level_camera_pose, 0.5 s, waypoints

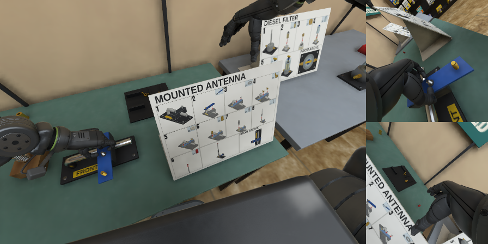R 141 191 362, -1 100 0, -63 0 78, 81, tips 13 -10 103, 18 89 104, 3 90 105, -11 90 102, -24 88 86. L -254 429 180, 1 100 1, -88 1 -48, 15, tips 14 -20 91, 14 -59 92, 6 -37 62, -8 -35 55, -18 -32 50. Base. Head -14 55. Camera 511, 0 82 57, 100 0 0
R535548340499600500437500578081t500500500i500500500m500500500r500500500l500500500 L436607295501600501412501452015t500500500i500500500m500500500r500500500l500500500 B500500500 E500500

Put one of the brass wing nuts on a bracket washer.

L436601295500600500412500453015r500501501
